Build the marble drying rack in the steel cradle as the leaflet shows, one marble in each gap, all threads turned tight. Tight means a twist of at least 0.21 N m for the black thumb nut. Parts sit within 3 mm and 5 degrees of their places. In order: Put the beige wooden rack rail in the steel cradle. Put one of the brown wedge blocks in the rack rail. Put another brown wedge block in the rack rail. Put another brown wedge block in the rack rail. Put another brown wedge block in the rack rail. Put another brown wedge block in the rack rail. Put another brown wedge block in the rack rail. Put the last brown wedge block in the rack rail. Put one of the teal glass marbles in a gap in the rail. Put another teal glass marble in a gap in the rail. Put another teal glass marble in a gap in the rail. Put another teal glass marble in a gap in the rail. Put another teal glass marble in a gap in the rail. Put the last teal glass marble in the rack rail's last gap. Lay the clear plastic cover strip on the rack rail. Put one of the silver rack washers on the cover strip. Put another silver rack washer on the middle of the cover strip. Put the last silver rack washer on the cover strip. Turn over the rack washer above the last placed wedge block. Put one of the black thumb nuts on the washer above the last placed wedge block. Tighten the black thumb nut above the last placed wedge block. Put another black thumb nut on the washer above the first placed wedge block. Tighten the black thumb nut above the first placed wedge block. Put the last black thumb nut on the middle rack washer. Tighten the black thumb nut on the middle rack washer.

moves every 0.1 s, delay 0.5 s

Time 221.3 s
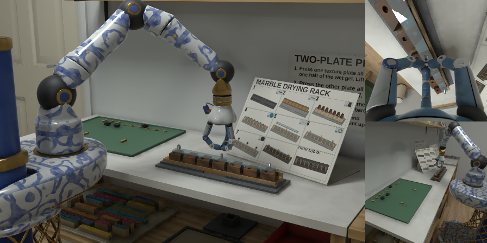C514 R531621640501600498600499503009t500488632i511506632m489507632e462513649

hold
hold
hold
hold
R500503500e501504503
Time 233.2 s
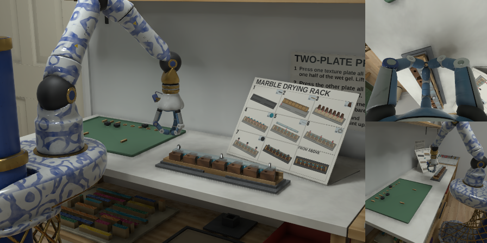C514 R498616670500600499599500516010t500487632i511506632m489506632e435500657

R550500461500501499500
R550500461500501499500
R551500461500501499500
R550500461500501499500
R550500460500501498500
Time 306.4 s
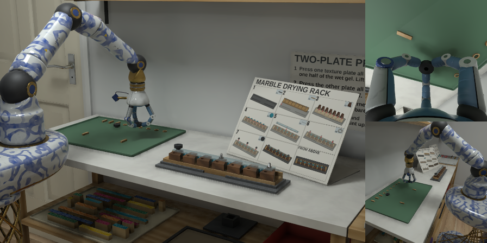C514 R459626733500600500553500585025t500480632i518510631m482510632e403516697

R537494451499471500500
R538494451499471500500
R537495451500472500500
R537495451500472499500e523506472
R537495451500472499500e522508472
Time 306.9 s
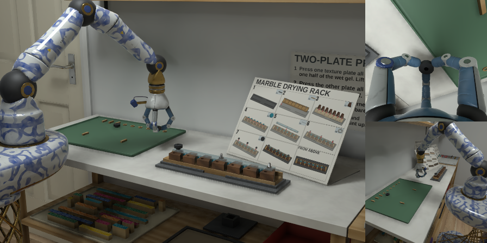C514 R481623704500600500498500600025t500480632i518510631m482510632e419512682

R537495451500472499500e522511471
R538494450500472499500e522513469
R538494451500471499500e522516469
R537495452500472500500
R537495451500472500500
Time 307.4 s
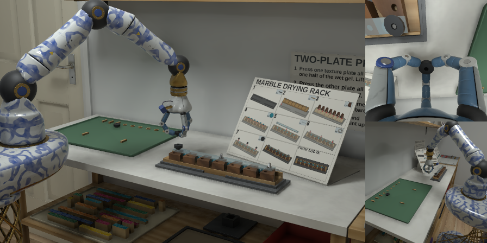C514 R500620680500600500452500588025t500480632i518510631m482510632e432515666

R536496453500473499500
R528499462500479499500
R520502473500485499500
R510502486500492499500
hold
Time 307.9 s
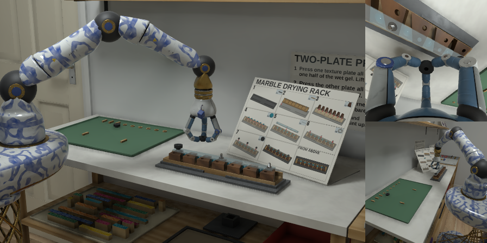C514 R522617651499600499411500546025t500480632i518510631m482510632e445526648

hold
R500499501500500499500
hold
hold
hold
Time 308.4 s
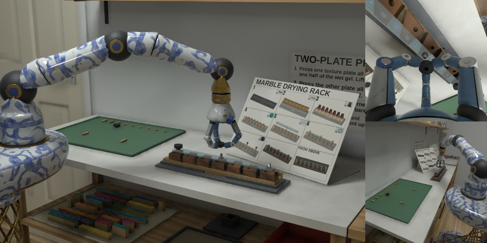C514 R529618641500600499404500528025t500480632i518510631m482510632e450535640

B500495500
B500486500
B500476500
B500468500
B500461500
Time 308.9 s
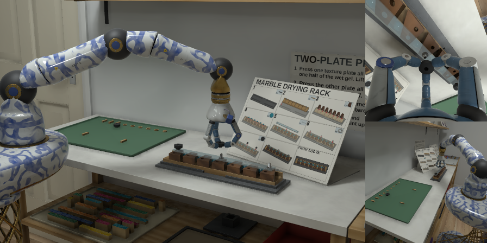C514 R529618641501600499404501528025t500480632i518510631m482510632e450535641

B500457500
B500455501
B500455501
B500457500
B500462500
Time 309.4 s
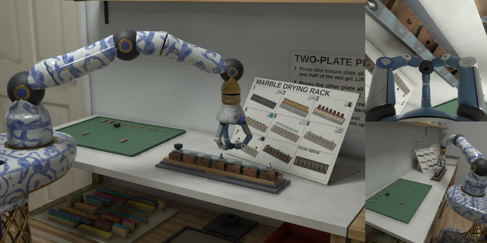C514 R543617632501600499404501528025t500480632i518510631m482510632e462535633

B500470500
B500479500
B500489500
hold
hold
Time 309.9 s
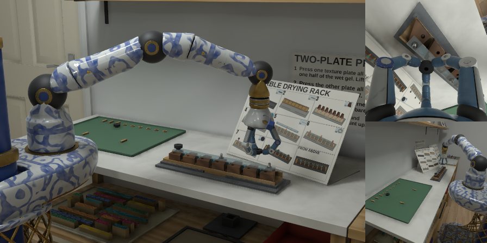C514 R560618621500600499404501528025t500480632i518510631m482510632e481535620

hold
Rm503500498
R500500500
hold
Rm503499499
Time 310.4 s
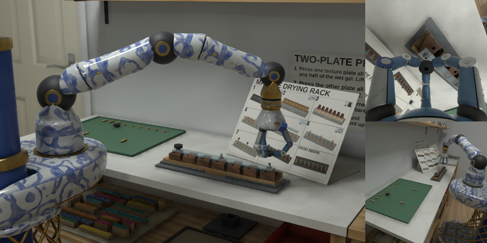C514 R565617618501600499404501528025t500480632i518510631m482510632e486535617

hold
Rt500500499i498500499m501499500
hold
R500502499
R501506499t500501500
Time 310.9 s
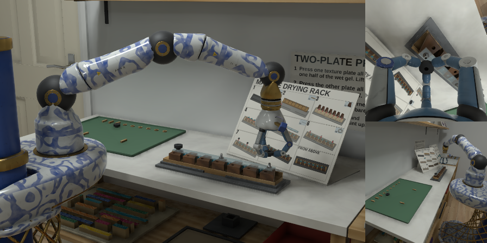C514 R565618618501600499404501528025t500480632i518510631m482511631e486535617

R501509498
R502510498
R501509499
R500506500i498499499m502499499
R500504500
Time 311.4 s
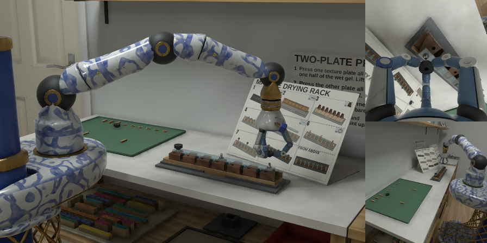C514 R565619617501600499404501528026t500479631i518511631m482511632e486535617

R500503500
R500502500
Rm503499499
hold
hold
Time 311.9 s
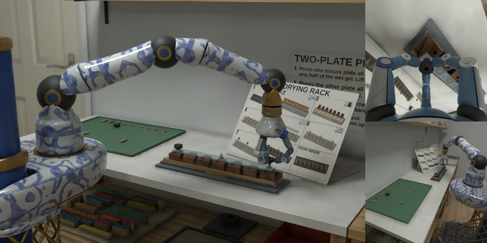C514 R565623617500600499404501528026t500479632i518511631m482511632e487538617

hold
hold
hold
R501500499m503499498
Ri497498499
hold
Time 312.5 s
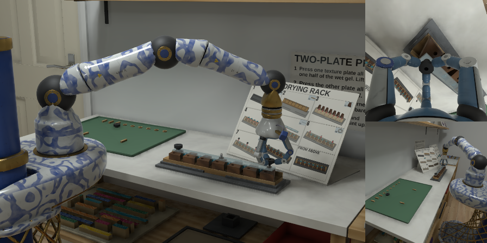C514 R565624617501600499404501528026t500479632i518510631m482511632e487538617

hold
R500501500
R500503500i498499499m502498499
R500504500
R500503500500502500500m501499500
R500502499500512500500
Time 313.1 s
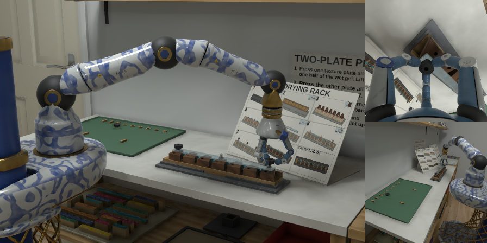C514 R566624617501600499404501528026t500479632i518510632m482511631e487538617

R500501499500524500500m502499499
R499500500500539500500i499500499
R499500500500552500500m502498499
R499500499500558500500
R499500500501559501500i499500500m501498499
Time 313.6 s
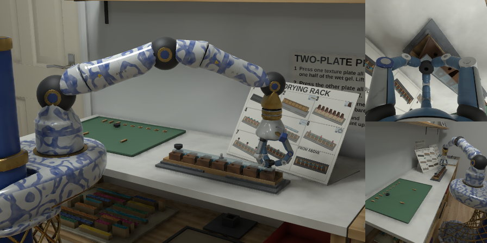C514 R566625617501600499406501535026t500480632i518510632m481511632e487539617

R499500500501559501500
R499500500500558500500
R499500500500558500500
R499500500500554501500
R499500499500534501500
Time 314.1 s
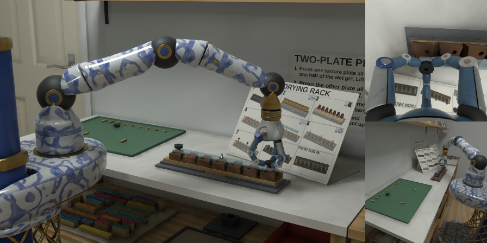C514 R565625617501600500473501596026t500480631i518510631m482512632e487539620

hold
hold
R500500499500500500500t500499500
hold
hold
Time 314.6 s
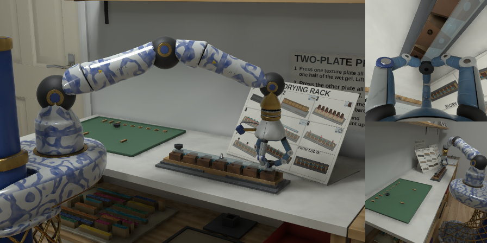C514 R565625617500600499563500578026t500480631i518510632m481512632e487539624

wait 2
R500500500500521500500
R501500500500543500500e499504509
R501500500500551500500
R500500500500552500500
R500500500500553500500
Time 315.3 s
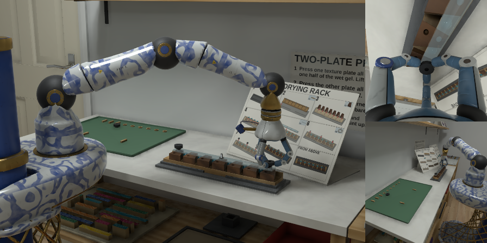C514 R565625617500600499564500577027t500479631i518510632m481512632e487540624

R500500500500552500500
R501501500500552500500
R500501500500552500500
R500500500500552500500
R501499501500549500500t500501500
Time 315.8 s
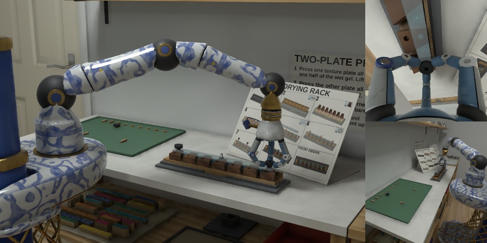C514 R565625617500600499600500498027t500479631i519510632m482512632e487542628

R501500500500531499500t500502500m502499500
R500500500
R499500501500502500500
R500500500i498499499m501498499
R500500500
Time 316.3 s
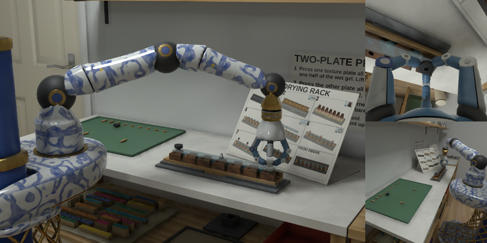C514 R565625617500600499563499422027t500478632i519510632m482511632e487544631

R500500500500503500500
R500500500500521500500
R500500500500541500500
R500500500500550500500e500505506
R501500499500552500500
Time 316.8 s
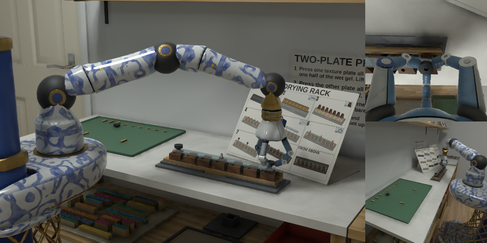C514 R565625618501600499547499412026t500480632i519510632m482511632e487544631

R501500499500552500500
R501500499500552500500
R501500499500553500500
R501500499500552500500
R500499499500552500500i499500500e500506506
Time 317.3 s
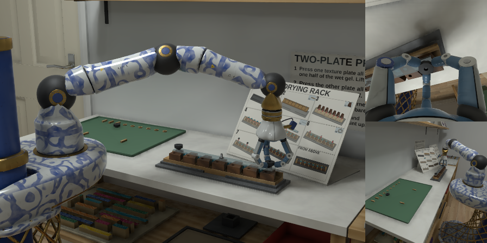C514 R566625617500600499478499402026t500480632i518509632m482512632e487546633

R500499499500549500500
R501500500500531500500
hold
hold
hold
